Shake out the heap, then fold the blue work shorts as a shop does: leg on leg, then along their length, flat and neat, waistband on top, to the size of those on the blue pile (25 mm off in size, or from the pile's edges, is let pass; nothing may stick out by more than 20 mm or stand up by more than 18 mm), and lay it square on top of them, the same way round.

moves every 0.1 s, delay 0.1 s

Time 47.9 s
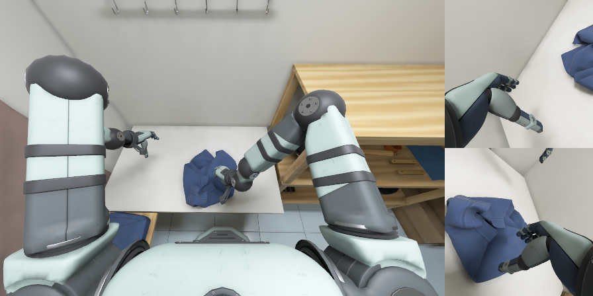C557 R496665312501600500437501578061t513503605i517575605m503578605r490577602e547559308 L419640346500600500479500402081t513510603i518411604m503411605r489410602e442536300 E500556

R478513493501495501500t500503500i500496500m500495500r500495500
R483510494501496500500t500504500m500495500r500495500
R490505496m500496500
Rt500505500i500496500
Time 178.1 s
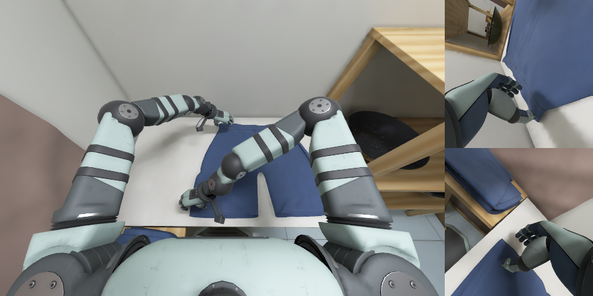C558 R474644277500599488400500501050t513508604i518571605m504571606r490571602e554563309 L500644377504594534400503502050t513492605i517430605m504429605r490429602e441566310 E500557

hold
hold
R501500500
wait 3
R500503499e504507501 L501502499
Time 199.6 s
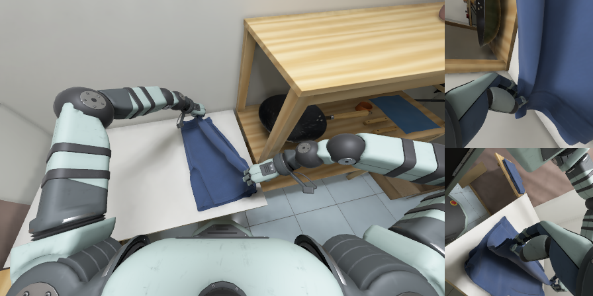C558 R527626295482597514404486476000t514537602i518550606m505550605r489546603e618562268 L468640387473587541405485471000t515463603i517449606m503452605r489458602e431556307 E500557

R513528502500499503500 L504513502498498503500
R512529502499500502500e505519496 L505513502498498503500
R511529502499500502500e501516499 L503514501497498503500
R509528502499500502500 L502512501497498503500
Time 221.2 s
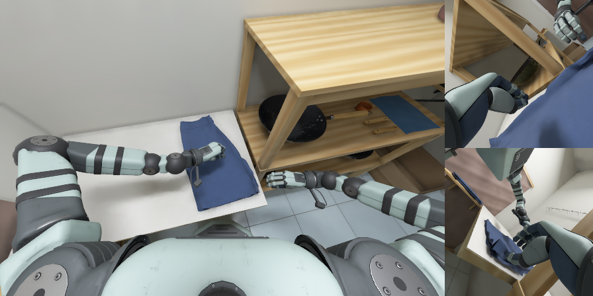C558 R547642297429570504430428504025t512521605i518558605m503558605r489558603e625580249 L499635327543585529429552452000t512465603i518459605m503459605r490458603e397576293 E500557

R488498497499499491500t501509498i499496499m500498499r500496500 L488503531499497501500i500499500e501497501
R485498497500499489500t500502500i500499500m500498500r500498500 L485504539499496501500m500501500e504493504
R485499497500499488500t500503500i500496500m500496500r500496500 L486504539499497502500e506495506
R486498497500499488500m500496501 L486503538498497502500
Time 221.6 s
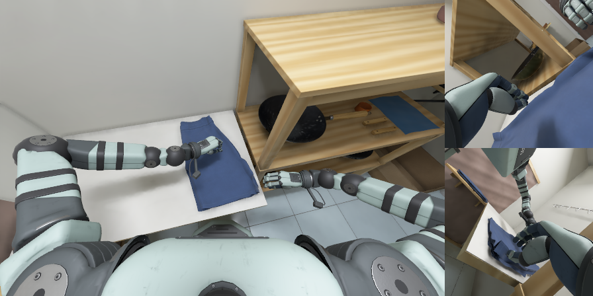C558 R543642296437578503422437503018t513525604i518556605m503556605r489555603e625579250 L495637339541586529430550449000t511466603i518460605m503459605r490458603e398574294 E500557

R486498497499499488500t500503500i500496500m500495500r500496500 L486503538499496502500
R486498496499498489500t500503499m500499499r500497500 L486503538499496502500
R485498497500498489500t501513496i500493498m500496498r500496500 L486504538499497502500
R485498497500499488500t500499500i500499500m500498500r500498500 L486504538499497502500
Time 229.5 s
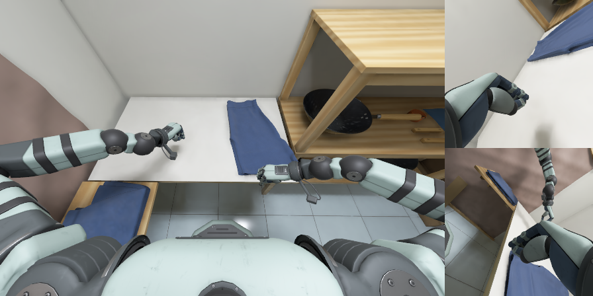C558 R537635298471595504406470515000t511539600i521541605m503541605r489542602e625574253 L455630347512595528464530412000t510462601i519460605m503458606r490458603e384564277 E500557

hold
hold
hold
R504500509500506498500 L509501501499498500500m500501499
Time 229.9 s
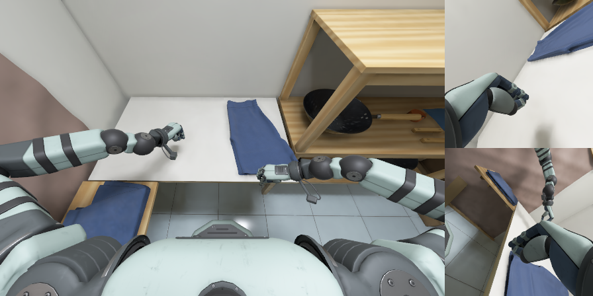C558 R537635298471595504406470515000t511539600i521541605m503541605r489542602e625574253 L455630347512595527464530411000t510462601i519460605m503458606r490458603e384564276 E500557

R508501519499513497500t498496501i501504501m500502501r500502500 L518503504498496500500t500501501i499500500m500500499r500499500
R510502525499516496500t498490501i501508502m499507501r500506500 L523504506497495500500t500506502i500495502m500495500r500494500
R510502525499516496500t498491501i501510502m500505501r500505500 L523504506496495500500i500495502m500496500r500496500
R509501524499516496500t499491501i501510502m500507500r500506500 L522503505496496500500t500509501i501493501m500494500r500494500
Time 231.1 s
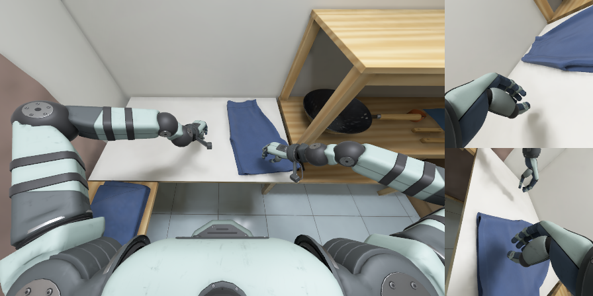C558 R548638327491599512430485570017t511524604i519554606m503554606r489554602e621571263 L481635354509598516482517403014t512474604i518448605m503448605r490447602e416558303 E500557

R509502524499516495500t501499501i499501500m500501500r500501500 L522503506497495500500t501502501i500498500m500498500r500498500
R509501524499516495500t501496501i499504500m500503500r500503500 L521503505497495500500t501504501i500496500m500496500r500496500
R509501524500516496500t501499500i500501500m500501500r500501500e489498522 L521503505497495499500t500501500i500499500m500499500r500499500
R508501525500516496500t500496500i500505500m500505500r500505500e487497522 L521504505497496499500t500504500i500496500m500496500r500496500
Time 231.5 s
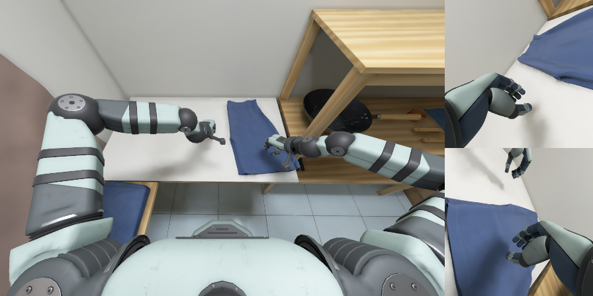C558 R552639337500599511447491585023t513521605i518557606m503557606r489557602e617569272 L490637356508599512489513402022t513478605i518443605m503443605r490443602e428559307 E500557

R508502524499516496500t500500499i500500499m501500500r501500500e485497524 L521504506497496500500t500501500i500499500m500499500r500500499
R508501525499516495500t500497500i500503500m500503500r500503500 L522503506497495500500t500503500i500497500m500497500r500497500
R509501524499516495500t500499500i500501500m500500499r500501500 L522503505497495500500t500501500i500499500m500499500r500499500
R509501525499516496500t500495500i500504500m500504499r500504500 L521503505497495500500t500504500i500496500m500496500r500496500
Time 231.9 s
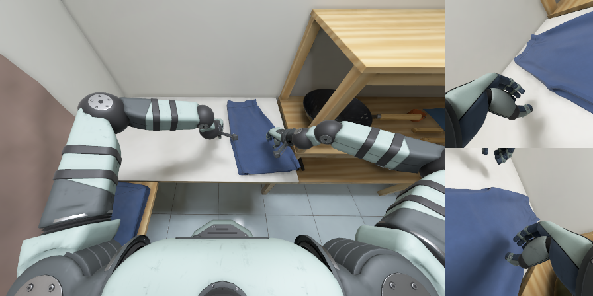C558 R556640347506599509465494594027t513520604i518559605m504559606r490560602e612568279 L498638358508599509495509401026t513480605i518441605m503441605r490441602e437560309 E500557

R509501525499516496500t500498500i500501500m500501500r500501500 L521504505497495499500t500501500i500499500m500499500r500499500
R508501525499516496500t500496500i500504500m500504500r500504500 L521504506497495499500t500504500i500497500m500497500r500497500
R508501523500515496500t500494500i500506500m500507500r500506500 L520504505497496500500t500506500i500494500m500494500r500494500
R507504515500509497500t500491500i500509500m500510500r500509500 L515505503t500509500i500491500m500491500r500491500
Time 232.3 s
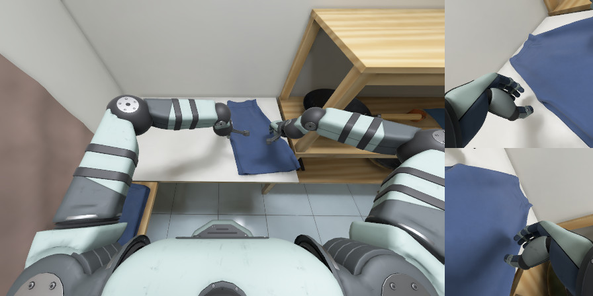C558 R561641359514599504491497600035t512515604i518563605m503563605r489564602e602565291 L508640361508600504503504400034t512483605i518437606m503437605r490437602e452563310 E500557

R506508507t500489500i500511500m500511500r500511500 L510508501t500511500i500490500m500490500r500489500
R506512503t500488500i500511500m500511500r500511500 L507512501t500512500i500489500m500489500r500489500
R506513503t500490500i500510500m500509500r500510500 L507513501t500511500i500490500m500489500r500489500
R507514504i500506500r500506500 L507514501e509516500
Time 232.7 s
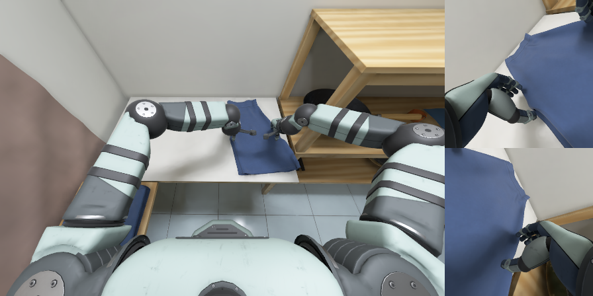C558 R564645362516599503496498600062t512502605i518577605m503577605r489577602e600567292 L513645362507600503504503400060t512497605i518424606m503424606r490424602e457567310 E500557

R507514504 L508515500
R506513503 L507513500
R505510502 L505509500
R503505501 L502505499
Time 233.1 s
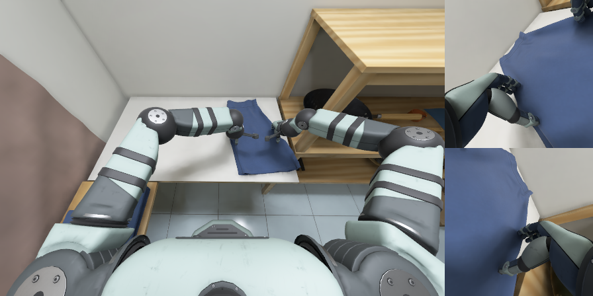C558 R566650364516599503496498600070t512498604i518581605m503580605r489581602e600569292 L516650363507600503504503400070t512502605i518420606m503419606r490419602e460571309 E500557

hold
Li500499500
L499499499
R499499499
Lt500497500i500501500m500501500r500503500
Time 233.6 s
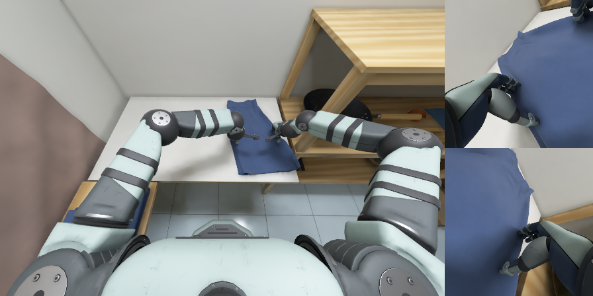C558 R567651365516599503496498600070t512498604i518581605m503581605r489581602e600570292 L517651363507600503504503400070t512502605i518419606m503419606r489419602e461572309 E500557

Lt501492501i499505501m500502500r500505500
R499501499 L499501499t501486501i499508501m500504500r500505500
R499502499 L499503499499500500500t500491501i500505501r500504500
R499504499 L499504499t500498500i500501500
R499504499e500507502 L499504499t500503499i500499499r500503500
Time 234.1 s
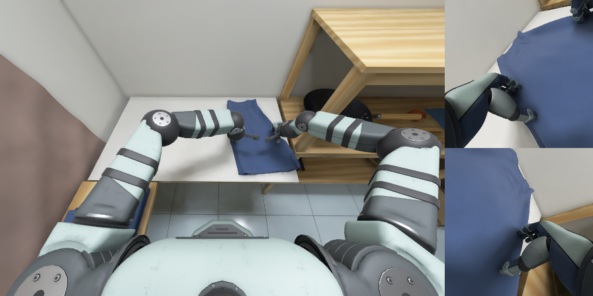C558 R567652365516599503496498600070t512498604i518581605m503581605r489581602e600571292 L517652363507600502504502400054t513490606i517426607m503422605r490424602e461573309 E500557

R499504499 L499505499t500505499i500498499
R499504499 L499504499499500499500r500503500
Rt501500500 L499503499i500500499m500502500r500503500
hold
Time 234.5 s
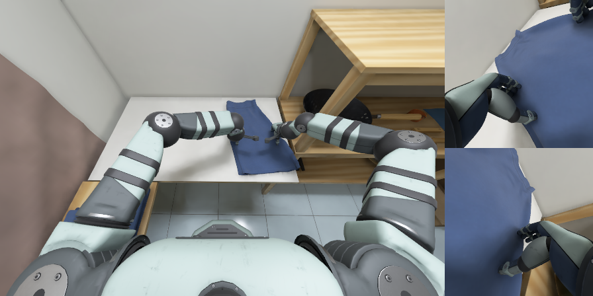C558 R567654365516599503496497600071t511497604i518581605m503581605r489581602e600572293 L517654363508600502503502400059t513494605i517424606m503423605r490427602e461574309 E500557

hold
Rt502501500 Lr500502500
Rt502502500i500499500m500498500r500498500 Lt500499500i500501501m500502500
Rt501505501i500498500r500496500 Lt500495500i500504501m500503500
Rt502519501i500491501m500494500r500494500 Lt500494500
Rt502531499i500484501m500491500r500495500 Lt500494500i500504500m500503500r499502500
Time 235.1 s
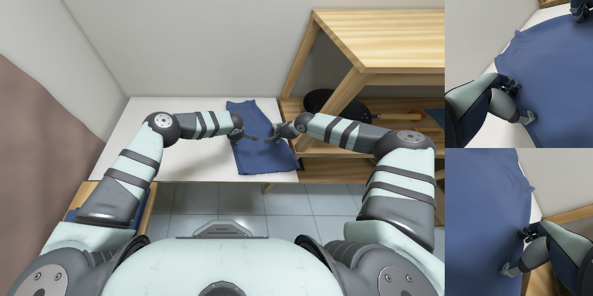C558 R567654365516599503496497600069t511498604i517580605m503579605r489578602e600572293 L517654363508600502503502400055t513493605i517427606m503425605r490429602e461574309 E500557

Rt503534496i500481500m500490499r500496500 Lt500494500i500504500m500504500r499503500
Rt504531492i500480498m500489499r500495500 Lt500489499i500507500m500506500r500503500
Ri500483497m500489499r500494500 Lt500489498i500507499m500506499r500504500
Rt501504498i500492498m500494500r500496500 Lt500490498i500507499m500507499r500505500
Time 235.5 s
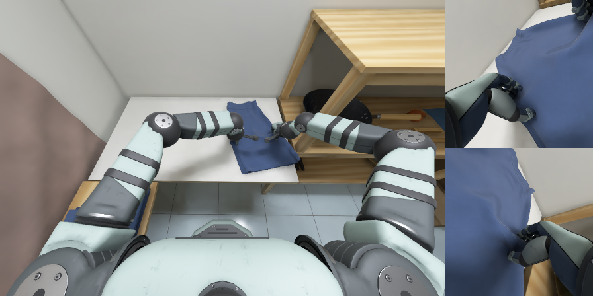C558 R567653366516599504496497600023t513530602i517564606m503568604r489573602e600572293 L517654363508600502503501400045t513487605i517431606m503428605r490431602e461574309 E500557

Rt499484504i500505500m500504500r500501500 Li500506499m500507500r500507500
Rt498472505i501513501m500510501r500503500 Lt500498500i500503500r500507500
Rt499473504i501514501r500503500 Lt500501501m500504501r500506500
Rt500477501i501513501r500502500 Li500501500r500505500
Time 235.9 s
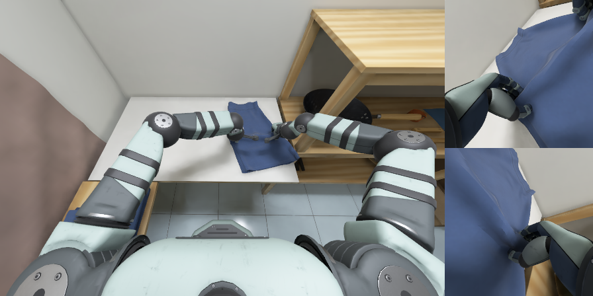C558 R567653365516599504496497600037t512518604i517566605m503570605r489572602e601572292 L517654363508600502504501400030t513479603i517438605m503436605r490438602e461574309 E500557

R500503498t501483500i501509500 Lm500503500r500504500
Rt501488499m500501500 Lr500503500
Rt501498500i500503499m500499500r500498500 Lt499500500
Rt501504500i500497500m500498500 Lt499502500i500499500m501500500r500499500
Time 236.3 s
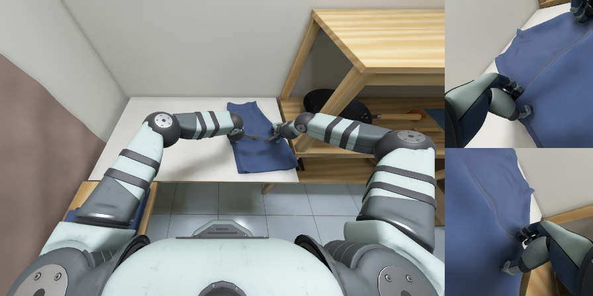C558 R567653365516599503496497600061t511500604i518575605m503572605r489573602e600572292 L517654363508600502504501400030t513481604i517439605m503438605r490442602e461574309 E500557

Rt501506500i500495500r500498500 Lt499506500i500496500m500497500r500493500
Rt501507500 Lt500508500i500493500m500495500r500490500
Rt501507500 Lt500507500m500495500r500490500
Rt502517500i500491500m500495500r500496500 Lt500506500m500495500r500492500
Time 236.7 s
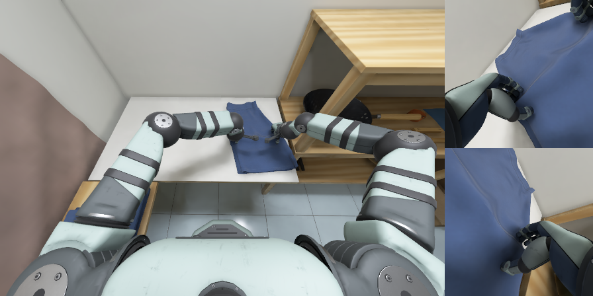C558 R567654365516599503496497600056t511503604i517573605m503571605r489571602e600572293 L517654363508600502504501400037t513485604i517435605m503435605r490437602e461574309 E500557

Rt503531495i500482498m500490498r500494500 Lt500505500r500494500
Rt504534493i500480497m500488498r500493500
Rt503521494r500494500 Lt500499500i500502500m500500501r499500500
Rt500504499i500496500m500498500r500497500 Lt500496500r500504500
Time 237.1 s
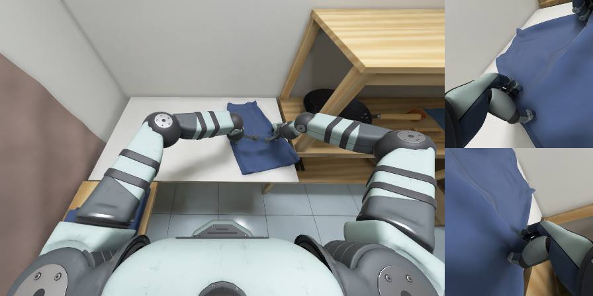C558 R567654365516599503496497600018t514530601i517559604m503561604r489565602e600573293 L517654363508600502504501400046t512490604i517432605m503431605r490431602e461574309 E500557

Rt499488503i500505501m500504501r500502500 L500501499500500500500t501485499i500508500m500503500r500506500
Rt498479505i500510502m500508502r500505500 Lt502475495i500513498m500507499
Rt499479504i500511502 Lt502476494i500513498m500508499r500505500
Rt499482502i500510501 Lt501488497m500507499r500506500
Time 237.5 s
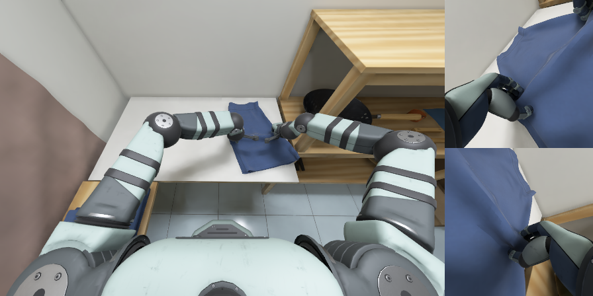C558 R567654365516599504496497600029t513521604i517561605m503564605r489566602e601572292 L517654363508600502504501400021t514473602i517443604m503435605r490436602e462574309 E500557

Rt500486500i501508500 Lt499500501i500502500r500507500
Rt501490500i501506500m500501500 Lt499504502m500504500r500507500
Rt502499500i501501500m500498500r500499500 Lt499504502i500500501
Rt502507500i500498500r500496500 Lt499506502i500498501m500501501r500501500
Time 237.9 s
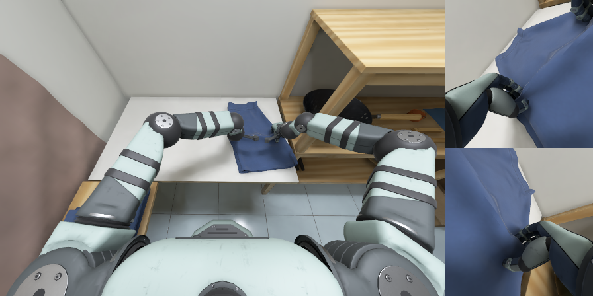C558 R567653365516599504496497600048t511507604i518569605m503567605r489567602e600572292 L517654363508600502504501400014t514469602i517446604m503440604r490444602e462574309 E500557

Rt503523497i500489499m500494499r500495500 Lt499510502i500494501m500498500r500495500
Rt504537490i499480496m500491497 Lt499513502i500492501m500497501r500492500
Rt505539485i500477494m500488496r500496500 Lt499512501i500493500m500497500r500492500
Rt503522491i500485496m500490498r500494500 Lt500510501i500494501m500497501r500494500
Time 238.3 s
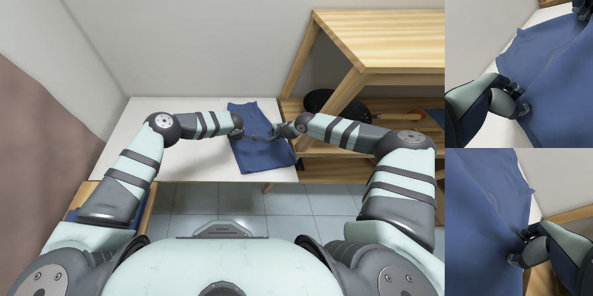C558 R567654365516599503496497600011t514534600i517556603m503559603r489563602e600573292 L517654363508600502504501400028t513480604i517440605m503439605r490440602e462574309 E500557

Rt500505499i500492499m500494500r500492500 Lt500507500r499495500
Rt499498502i500496500m500497501 Lt500505500i500497500m501497501
Rt499497502i500496500r500495500 L499501499t500501500i500501500m501500500r499500500
Rt499495502i500499500m500499500r500499500 Lt500493500i500504500m500501500r500505500
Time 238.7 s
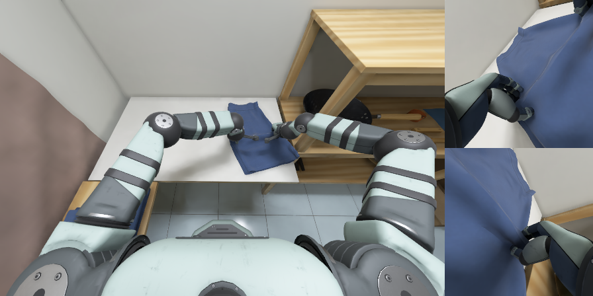C558 R567654365516599504496497600009t514534601i517555604m503556604r489555602e601573293 L517654363508600502504501400037t513486604i517436605m503437605r489435602e462574309 E500557

R500502498t499490503i500503501m500503501r500504500 Lt501481497i500511498m500505499r500507500
Rt499486502i500507501m500506501r500508500 Lt502472491i500516496m500508498
Rt500486502i500508501m500506501 Lt502476492i500514496m500508498r500505500
Rt500488501i501508501 Lt501491497i500506499m500505499r500505500
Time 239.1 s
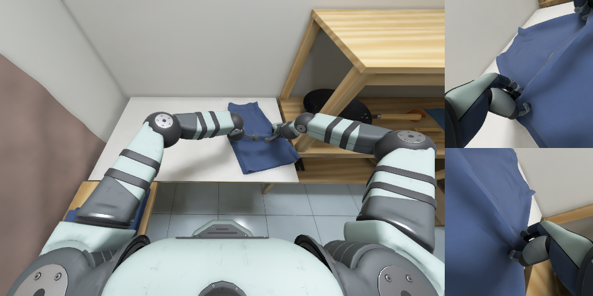C558 R567654365516599504496497600022t512524603i517557604m503559605r489560602e601572292 L517654363508600502504501400009t514466600i517448603m504442604r489442602e462574309 E500557

Rt501490501i501506501 Lt500502502i500501501m500502501r500505500
Ri501505501 Lt499505503m500502501r500504500
Rt501499501i500502501m500498500r500498500 Lt499505502i500501500r500503500
Rt501504500i500499500m500499500r500497500 Lt499505502i500499500m500500501r500501500
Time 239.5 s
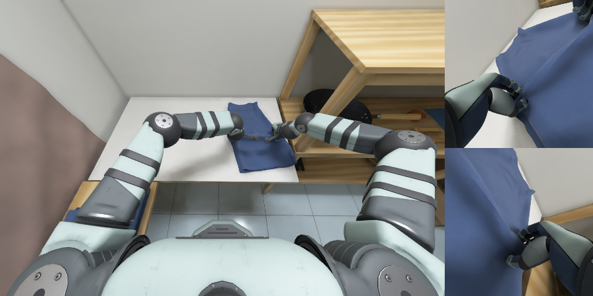C558 R567653365516599504496497600034t512515604i518562605m503562605r489562602e601572292 L517654363508600502504502400009t514467602i518448604m503445605r489447602e462574309 E500557

Rt502518496i500492498m500495498r500495500 Lt499508502i500496501m500498501r500497500
Rt503530490i500484496m501492497r500495500 Lt499511502i500493501m500497500r500494500
Rt503529489i499484496m501491497 Lt499510502m500496501r500494500
Rt502515495i499490498m500494499r500496500 Lt500508501r500495500
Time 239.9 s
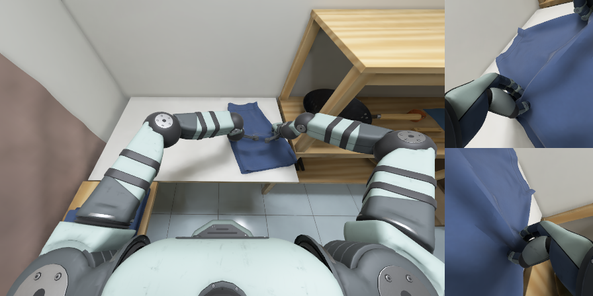C558 R567654365516599503496497600008t514534600i518554603m504555603r489557602e600573292 L517654363508600502504501400020t513476604i518443605m503443605r489444602e462574309 E500557

Rt501504499i500495499m500497500r500496500 Lt500506501m500497501r500496500
Rt500500501i500496500m500498501r500496500 Lt500505500i500499500
Rt500500501i500497500r500496499 Lt500501500i500501500m500501500r500500501
Rt500498501i500498500r500498499 Lt500495499m500501500r500505500
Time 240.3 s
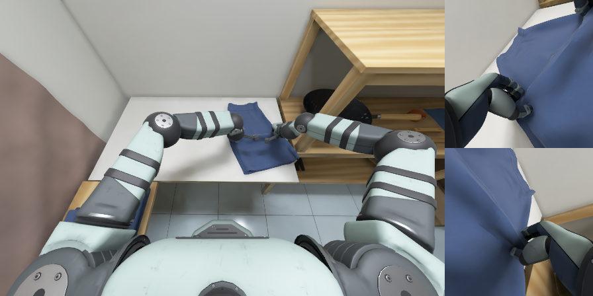C558 R567654365516599504496497600009t513532602i517553604m504554604r489553603e601572292 L517654363508600502504501400027t513481604i518442605m504442605r489440602e462574309 E500557

Rt500494502i500501501m500501501r500502500 Lt501485497i500506499m500503499r500506500
Rt499491502i501503501m500503501r500505500 Lt502476493i500512497m500506498r500505500
Rt499492502i501504501 Lt502476491i499513496m500507498
Rt500492501 Lt501486495i499508498r500503500
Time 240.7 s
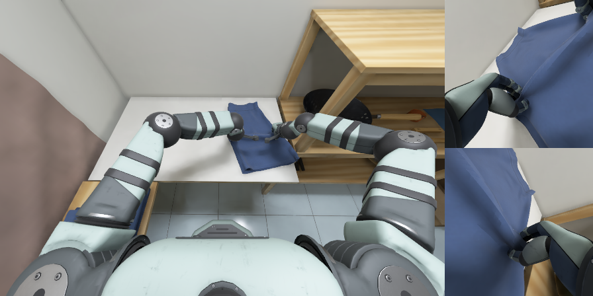C558 R567653365516599504496497600017t512526604i518554605m504556605r489556602e601572292 L517654363508600502504501400005t514464601i518449604m503446604r489446602e462574309 E500557

Ri500504501 Lt500496499i500504499m500503500r500504500
Rt500494501i500504501 Lt500500501i500502500
Ri500504501 Lt500502501i500501500m500501501r500504500
Ri500504501 Lt500503501r500504499
Ri500504501 Lt499503501
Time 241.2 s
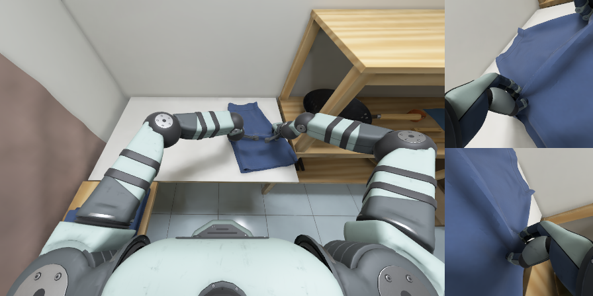C558 R567653365516599504496497600023t512521605i517556605m504556605r489557602e601572292 L517654363508600502504502400006t514467602i517449604m503448604r489449603e462574309 E500557

Lt499503501i500499500
Rt501498501i501504501 Lt499503501m500499500
hold
Rt501499500i501504500 Lt500503501i500499501
hold
Rt501504500i500499500m500499500r501497500 Lm500500501
Rt501514497i499492499m500496499r501493500 Lt499503501i500499500m500499501r500498500
Rt503525491i499486496m500493497r500494500 Lt499504501r500496500
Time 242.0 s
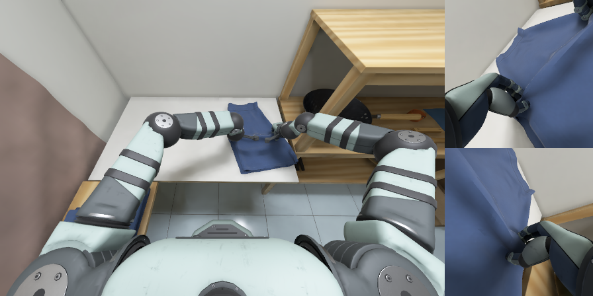C558 R567653365516599503496497600023t512521605i518557605m504556605r489556602e601572293 L517654363508600502504501400011t513471604i517448605m503447605r489451602e462574309 E500557

Rt504529487i499482494m500491496r500496500 Lr500495500
Rt503525487i500484493m500492497r500497500 Lt500499500r500499500
R500502498i500484494 Lt500493498i500503499m500501499r500504500
Rt503523488 Lt501487496i500507498m500503499
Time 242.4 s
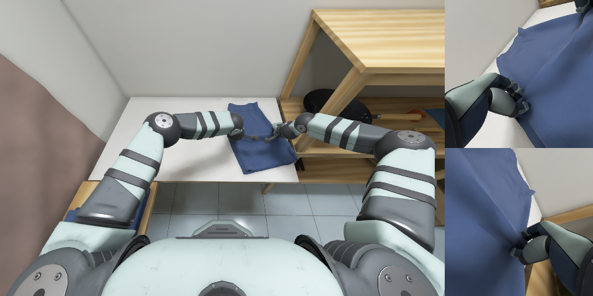C558 R567653365516599504496497600006t513533602i518551604m504552604r489551603e601572292 L517654363508600502504501400013t513473604i517447605m503447605r489448602e462574309 E500557

Rt503521490i499485495m500493498r500497499 Lt501484495i500508498m500504499
Rt504529483i499479491m500490496r500496499 Lt502479490i500512496m500507498
Rt505532479i499477489m500488495 Lt505470481i499519491m500510496
Rt505533479i500476489m501488495 Lt505468479i499521490m501511496r500502500
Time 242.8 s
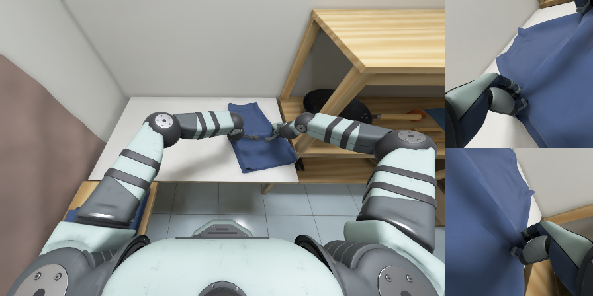C558 R567653365516599504496497600005t513534602i516551605m503551604r489549603e601572292 L517654363508600502504501400001t513464602i518450604m503450604r489451602e462574309 E500557

Rr500497500 Lm501510496
Lt504469479i497522489m501510495r500503500
Rt505534478i500475488m500488495r500496499 Lt505469479i498523489m500511495r500503500
Rm500487495 Li499524489
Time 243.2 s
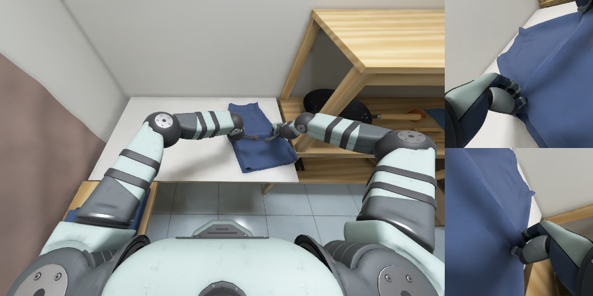C558 R567653365516599504495497600004t513534602i516551605m504550604r489548603e601572293 L517654363508600502504501400000t514462602i517450605m504451604r489452602e462574309 E500557

Rr501496499
Rt505535477i499474487m501487494r501496499 Lt505468478i499524488m500512495r501503499
R500501498m501487494 L499501498i499525488
R500498498500501500500 L499497498501500500500r500503500
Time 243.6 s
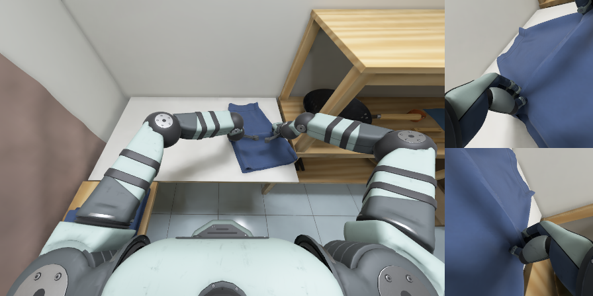C558 R567653365516599504495497600004t514534603i517550605m503550605r489547603e601572292 L517654363508600502504502400000t513463602i518450605m502452604r489453602e462574309 E500557

R500494498502501500500r501496499 L499493498502500500500m502512494r500503500
R500490498503500500500 L499488498504500500500t505467477i498525487r500503500
R500486498503500500500 L498485498504500500500
R499483498504500500500t505536477r500497499 L498483498504500500500
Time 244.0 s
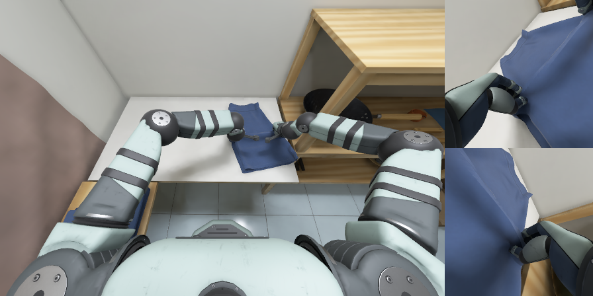C558 R567650365516599507496494600003t514534603i517550605m503549605r489545603e602571290 L517650363508600506503506400000t514463602i518450605m502452605r489455603e460571309 E500557

R498483498504500500500 L498483499504499500500
R499483499504500500500 L498483499505499500500m502512494
R499483499504500500500t505536476i499473486m501487494 L498483499505500500500
R499483499505500500500 L498483498505500500500
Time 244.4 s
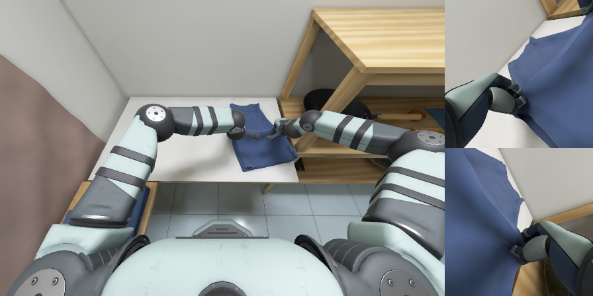C558 R567644365515598512496489599003t514534603i517551606m503549605r489545603e604569289 L516644363508599512504511401000t514463602i518450605m503452605r489455603e459568309 E500557

R498484498504500500500m502487494 L498483498505500500500
R498485498504500500500i499472486 L498485498504500500500
R499486499504501500500r500498499 L498486499503500500500
R499488499503501500500 L498488499503500501500
